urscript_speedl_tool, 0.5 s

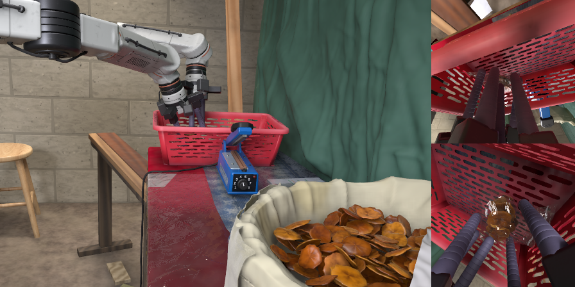R -60 312 1275, 34 91 23, -26 33 -91, 78. L -47 285 1316, 4 93 -38, 100 -3 3, 25. Camera 1113, 1 25 97, 100 -6 0

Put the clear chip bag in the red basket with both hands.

speedl(in_tool([-0.005, 0.007, 0.015, 0.00, 0.00, 0.00]), a=5) # right
rq_move(84) # right
speedl(in_tool([0.008, -0.002, 0.015, 0.00, 0.00, 0.00]), a=5) # left
rq_move(200) # left
